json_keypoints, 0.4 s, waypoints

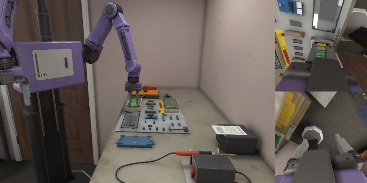R 414 -280 229, 0 0 -100, 0 -100 0, 94. L 343 357 67, 0 0 -100, -79 -62 0, 29. Base. Camera 1125 -410 439, -67 69 -27, 72 70 -1
{"right": {"points": [414.1, -280.2, 349.4, 414.2, -223.2, 229.4, 414.2, -337.2, 229.5]}, "left": {"points": [342.8, 357.3, 186.9, 324.0, 341.7, 66.8, 362.7, 372.3, 66.9]}, "base": [0.0, 0.0, 0.000]}

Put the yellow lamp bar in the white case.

{"right": {"points": [415.2, -280.1, 349.1, 415.2, -223.1, 229.0, 415.2, -337.1, 229.1]}, "left": {"points": [339.0, 356.6, 166.7, 321.0, 341.8, 46.7, 356.4, 371.1, 46.6]}}
